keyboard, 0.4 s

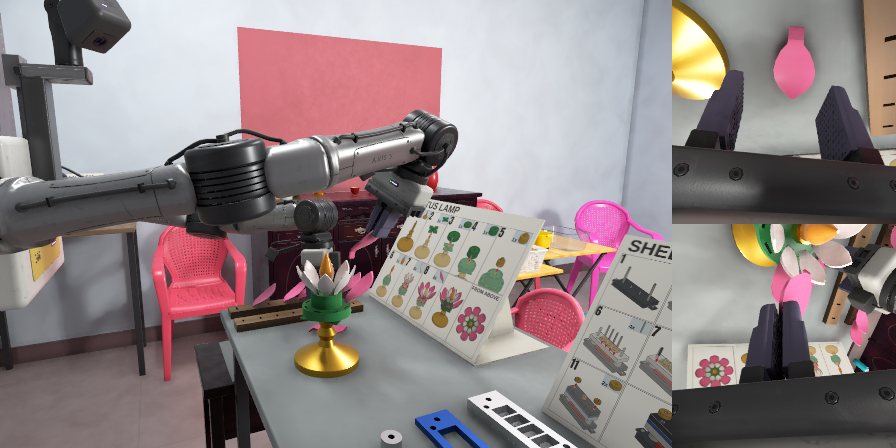R 74 137 730, -43 89 15, -67 -43 61, 4. L -38 314 889, 4 99 -13, 15 13 98, 59. Base. Camera 1178, 0 17 98, 100 0 0

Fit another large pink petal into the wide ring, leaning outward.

R> d7 f50 s10 q12 l2 x4 L> d16 f31 w1 i6 q9 j3
